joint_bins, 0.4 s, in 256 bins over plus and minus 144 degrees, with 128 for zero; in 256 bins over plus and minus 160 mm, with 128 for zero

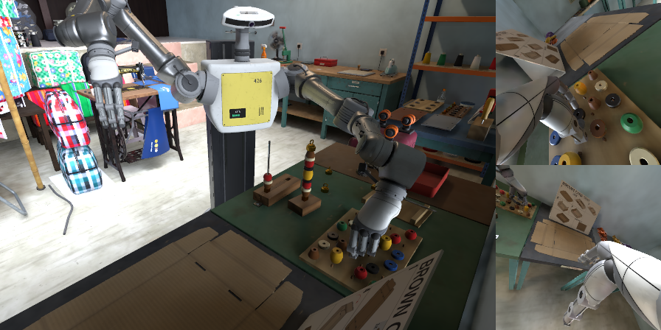R joints 30 147 -46 117 -32 34 162, 424 -473 1079, 0 0 -100, 100 0 0, 104, tips 9 -10 133, 25 112 135, 7 113 135, -11 113 131. L joints 78 20 -53 45 88 -62 -32, 834 28 817, 0 0 -100, -45 89 -1, 12, tips 17 -32 122, 18 -73 123, 7 -47 77, -11 -44 69. Torso joints 583. Base. Camera 1236 -409 1305, -84 31 -44, 34 94 1

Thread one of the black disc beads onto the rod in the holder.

128 128 128 128 128 128 128 255 128 128 128 128 128 128 128 128 128 128 128 128 130 127 128 127 128 127 130 20 128 128 128 128 129 128 128 128 127 128 127 127 128 128 128 128
